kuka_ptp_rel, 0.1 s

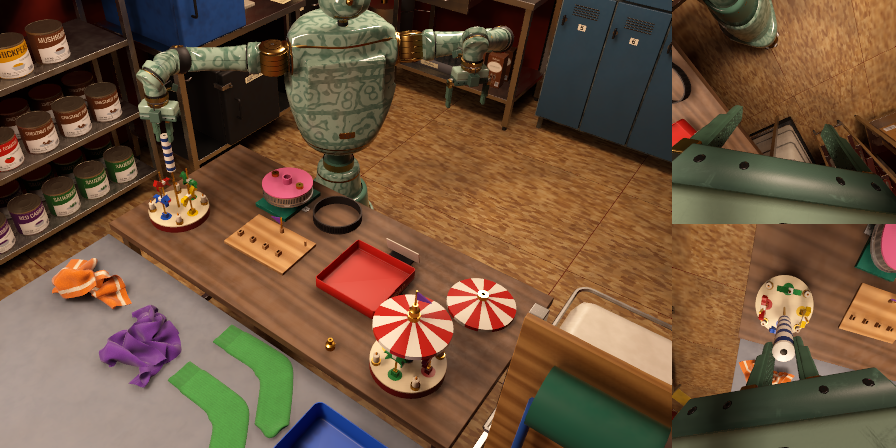R joints 88 99 -67 91 141 -134 61, 300 -620 306, 1 -1 -100, 32 95 -1, 27. L joints 118 79 -88 125 161 -138 101, 327 357 342, 0 0 -100, 0 100 0, 110. Torso joints 399. Base. Camera 1998 -425 1352, -74 15 -65, 20 98 1

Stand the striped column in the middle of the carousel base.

R: PTP_REL {A1 -0.47, A2 0.43, A3 -2.22, A4 0.49, A5 -2.61, A6 4.36, A7 -2.65}
R: GRIP(0.0)
